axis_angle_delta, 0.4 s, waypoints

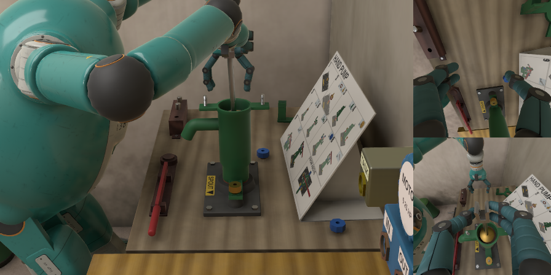R 396 -22 365, 2 87 -49, 100 -3 -2, 16, tips 0 -15 145, 12 17 146, -12 18 146. L 384 263 163, 0 1 -100, 98 -21 0, 83, tips 0 51 145, 12 -50 146, -12 -49 147. Base. Camera 437 -1281 757, -7 90 -44, 100 6 -4

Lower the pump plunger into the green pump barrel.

right position: 0.0 0.0 -6.1; rotation: -0.90 0.17 0.39 0.4; gripper: 0.1; thumb: 0.0 2.8 -1.5; index: 0.0 -2.3 -1.0; middle: 0.0 -2.5 -1.1
left position: 0.0 0.0 0.0; rotation: -0.31 -0.10 -0.95 0.1; gripper: 8.3; thumb: 0.0 0.0 0.0; index: 0.0 0.0 0.0; middle: 0.0 0.0 0.0
base: 0.0 0.0 0.0
